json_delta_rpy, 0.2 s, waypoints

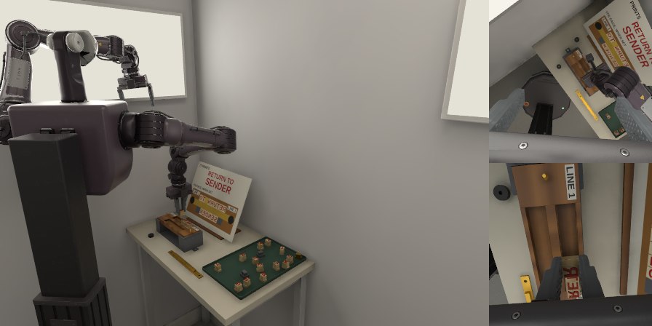R 433 -200 132, 0 0 -100, 70 -72 0, 19. L 450 -44 613, 13 -9 -99, 9 -99 10, 110. Base. Camera -884 -577 738, 96 6 -28, 6 -100 -1

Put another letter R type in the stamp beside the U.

{"right": {"position": {"x": -0.4, "y": 0.9, "z": -11.4}, "rotation": {"roll": 0.1, "pitch": -0.2, "yaw": 0.0}, "grip": 0.10}, "left": {"position": {"x": 0.8, "y": 0.8, "z": -0.2}}}
